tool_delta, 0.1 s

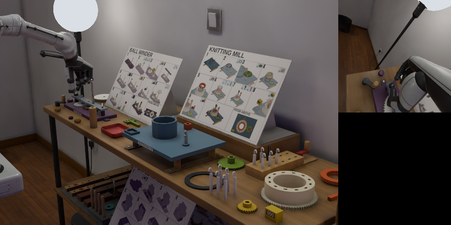R -447 574 2200, 0 100 -1, 22 1 98, 13, tips 24 42 155, 24 91 156, 9 62 105, -14 57 94, -30 55 85. Base. Camera 638, -1 30 96, 100 2 0

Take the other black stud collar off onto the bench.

R500500515500500500500t500499500i500500500m500500500r500500500l500500500 B500500500
